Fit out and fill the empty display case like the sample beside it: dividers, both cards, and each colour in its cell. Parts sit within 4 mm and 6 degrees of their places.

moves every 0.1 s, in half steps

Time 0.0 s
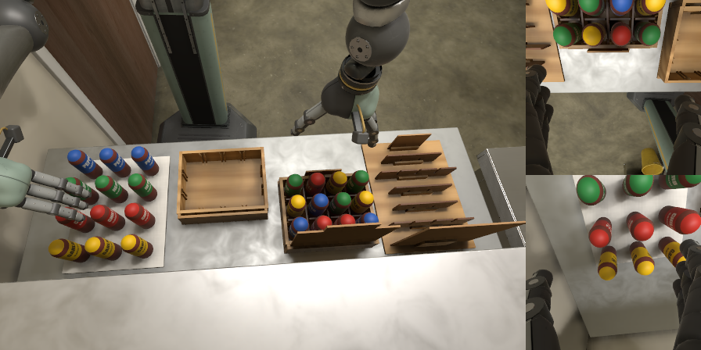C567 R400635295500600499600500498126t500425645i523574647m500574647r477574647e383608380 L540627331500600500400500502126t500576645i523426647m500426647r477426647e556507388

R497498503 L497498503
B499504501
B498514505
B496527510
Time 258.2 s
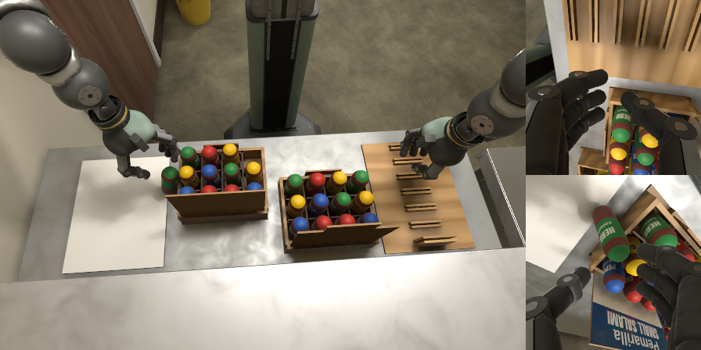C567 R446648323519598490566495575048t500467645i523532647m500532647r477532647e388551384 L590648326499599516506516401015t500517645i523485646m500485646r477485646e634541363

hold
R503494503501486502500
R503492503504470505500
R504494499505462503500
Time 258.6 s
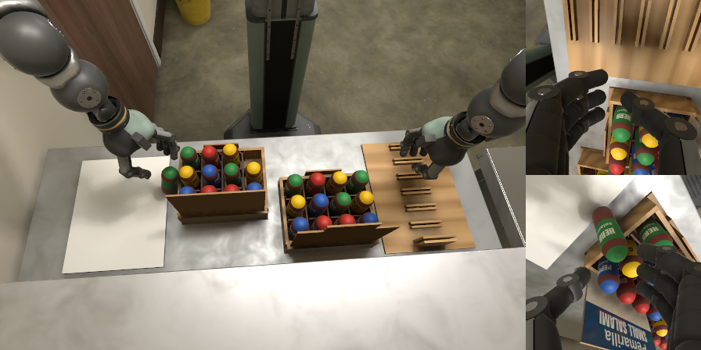C567 R446647324519598495554494584048t500467645i523532647m500532647r477532647e389551382 L590648326499599516506516401015t500517645i523485646m500485646r477485646e634541363

R504498499505462503500
R506500500505464506500
R508502501505464506500e526494459
R507504502504464505500
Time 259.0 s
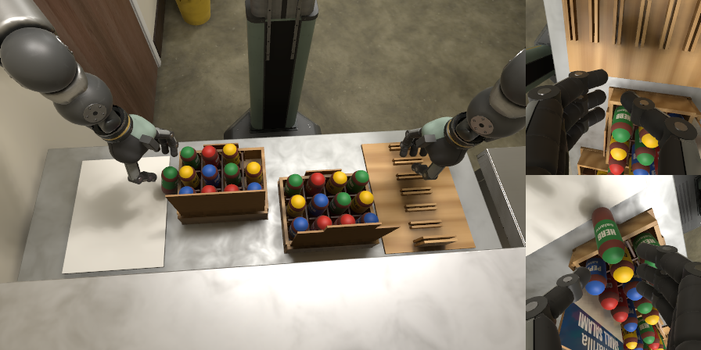C567 R447648323515599504529492595048t500467645i523532647m500532647r477532647e393550375 L590648326499599516506516401015t500517645i523485646m500485646r477485646e634541363

R506502500504464505500
R507502502504462507500
R507504502502462506500
R504504502502464506500
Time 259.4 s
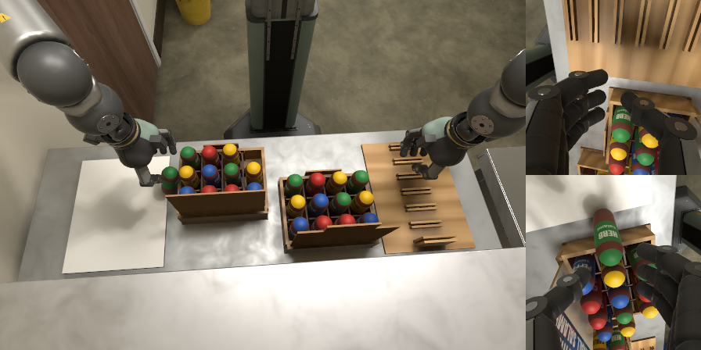C567 R448649323509599509501490600048t500467645i523532647m500532647r477532647e398550369 L590648326499599516506516401015t500517645i523485646m500485646r477485646e634541363

R504504502502464506500e528486465
R507504502501464507500
R506504500501464507500
R504506505501462507500e526492472
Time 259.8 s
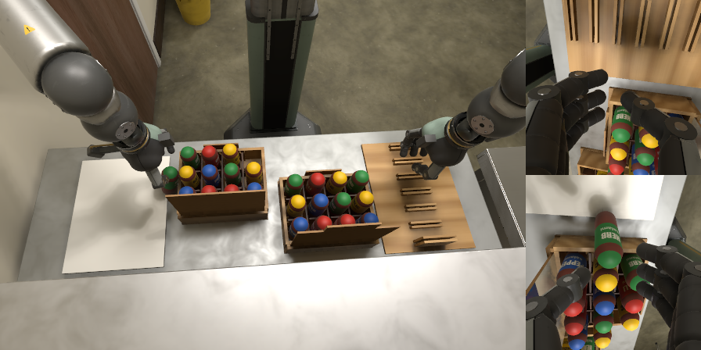C567 R449650323501599512475488596048t500467645i523532647m500532647r477532647e403548364 L590648326499599516506516401015t500517645i523485646m500485646r477485646e634540363

R504506502500464506500
R503502503501478504500e520490480
hold
hold
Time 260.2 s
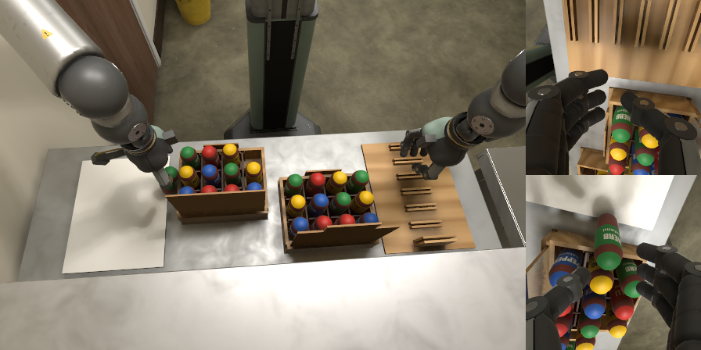C567 R449651323497599513462487592048t500467645i523532647m500532647r477532647e406546360 L590648326499599516506516401015t500517645i523485646m500485646r477485646e634541363

hold
R501516502
R500534500
R500542500
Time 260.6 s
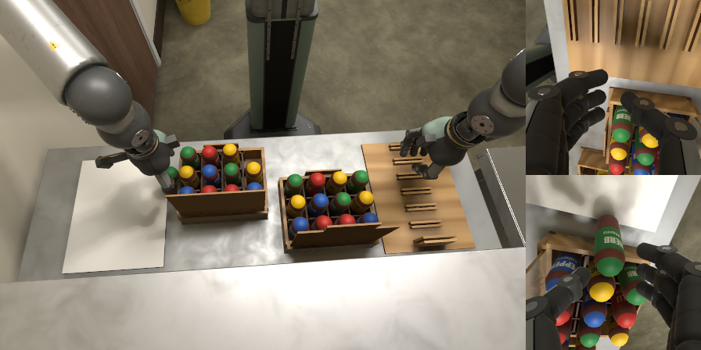C567 R449656323497599513462487592048t500467645i523532647m500532647r477532647e407548360 L590648326499599516506516401015t500517645i523485646m500485646r477485646e634540363

R500542500
R500536503
R501526504500500500500
R501512504
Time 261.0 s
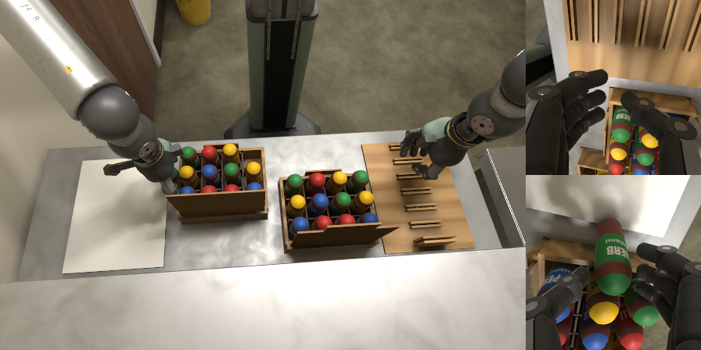C567 R449663323497599513462487592048t500467645i523532647m500532647r477532647e408552358 L590648326499599516506516401015t500517645i523485646m500485646r477485646e634540363

R500502503
hold
hold
R501500502t500502500i500498500m500498500r500498500
Rt500505500i500495500m500495500r500495500
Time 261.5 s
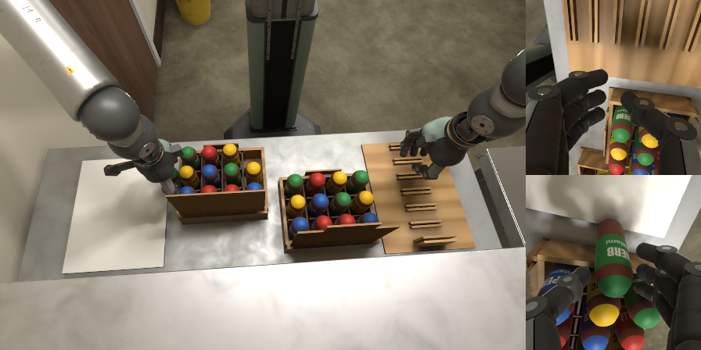C567 R449664323497599513462487592046t500467645i523531647m500531647r477531647e409552358 L590648326499599516506516401015t500517645i523485646m500485646r477485646e634540363

Rm500495500r500495500
Rt500505500i500495500m500495500r500495500
Rt500505500i500495500m500495500r500495500
Rt500503500i500499500m500498500r500499500
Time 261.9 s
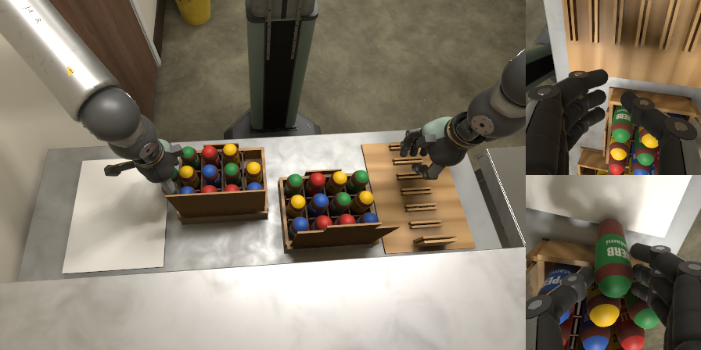C567 R449664323497599513462487592037t500472645i523525647m500527647r477525647e409552358 L590648326499599516506516401015t500517645i523485646m500485646r477485646e634540363

Rt500508498i500497499m500496499r500497499
Rt500514495i500495498m500492497r500495498
Rt500515495i500494498m500491497r500494498
Ri500494499m500488497r500494499
